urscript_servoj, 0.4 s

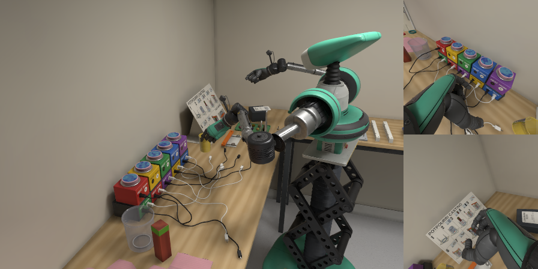R joints 61 78 -48 120 58 -49 115, 552 -243 361, 51 72 -47, 76 -63 -16, 16, tips 17 25 107, 17 69 108, 7 44 74, -10 40 66, -21 39 60. L joints 56 74 -59 130 37 -82 140, 491 272 218, 55 -36 -76, -36 -92 17, 52, tips 15 0 124, 15 -91 126, 6 -43 74, -10 -40 66, -22 -39 60. Torso joints 346. Base. Camera -290 1421 895, 53 -73 -43, -82 -57 -4
servoj([1.0594, 1.3539, -0.8306, 2.0859, 1.0205, -0.8538, 2.0156]) # right
rq_move(213) # right
set_thumb([0.017, 0.025, 0.107]) # right
set_index([0.017, 0.069, 0.108]) # right
set_middle([0.007, 0.044, 0.074]) # right
set_ring([-0.010, 0.040, 0.066]) # right
set_little([-0.021, 0.039, 0.060]) # right
servoj([0.9805, 1.2853, -1.0239, 2.2692, 0.6399, -1.4332, 2.4499]) # left
rq_move(118) # left
set_thumb([0.015, 0.000, 0.124]) # left
set_index([0.015, -0.091, 0.126]) # left
set_middle([0.006, -0.043, 0.074]) # left
set_ring([-0.010, -0.040, 0.066]) # left
set_little([-0.022, -0.039, 0.060]) # left
set_torso([0.346])
set_base([0.000, 0.000, 0.0000])

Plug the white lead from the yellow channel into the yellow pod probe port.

rq_move(212) # right
servoj([0.8610, 1.3488, -1.1012, 2.3472, 0.4885, -1.1864, 2.3600]) # left
rq_move(184) # left
set_thumb([0.015, -0.020, 0.124]) # left
set_index([0.014, -0.076, 0.125]) # left
set_middle([0.006, -0.043, 0.075]) # left
set_little([-0.021, -0.039, 0.060]) # left
